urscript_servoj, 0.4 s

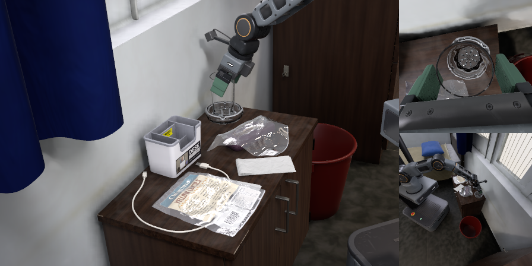R joints -33 68 59 11 28 -21, 617 380 558, 31 31 -90, 71 -71 0, 90. Torso joints 251. Camera -606 828 1106, 84 -25 -47, -32 -95 -6
servoj([-0.5726, 1.1804, 1.0372, 0.1949, 0.4846, -0.3657])
rq_move(12)
set_torso([0.251])

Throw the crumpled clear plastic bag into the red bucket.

servoj([-0.5848, 0.9704, 1.4328, 0.1913, 0.3483, -0.3221])
rq_move(44)
